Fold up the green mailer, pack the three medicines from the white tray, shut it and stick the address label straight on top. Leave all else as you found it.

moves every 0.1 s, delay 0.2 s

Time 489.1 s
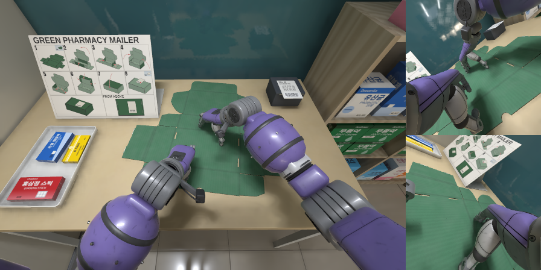C552 R508630354500600501436499577096t515490622i521606624m504612624r487607622e563584272 L489622313502599512480512403027t516482606i516423608m506457574r490460566e438602229 E507553

Rm500482503
Rm500481503
Rm500480503
Rm500481503
Rm500482503
Rm500482503
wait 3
Rm500487503
hold
Rm499489502
Rm499490502
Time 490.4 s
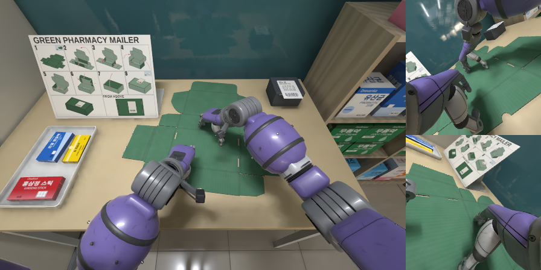C552 R507630354499600503436497577096t516490622i521606624m504603626r487607622e563584272 L489622313502599512480513403027t516482606i516423608m506457574r490460566e438602229 E507553

Rm499491502
Rm499492502
Rt501501501
Rm499493502
Rt500501500m499494501 L500501500
Rm499495502 L498504487
Rt500501500 L496509471
Rm499496502 L497520473
Rm499497501 L498531487
L500530499
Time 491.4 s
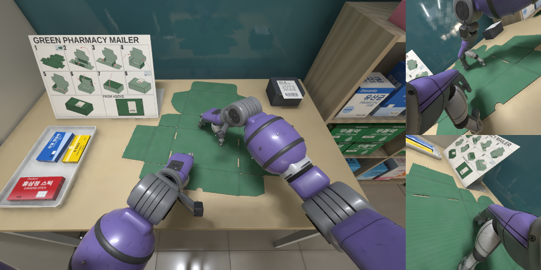C552 R507630354499600503436497577096t516491623i521606624m504603626r487607622e563584272 L488623307503599512480513403027t516482606i516423608m506457574r490460566e436601223 E507553

Rm499497501 L500522502
Rm499498502 L501511505
L501506509
Rm499498502 L501506513
Rm499498502 L501506514
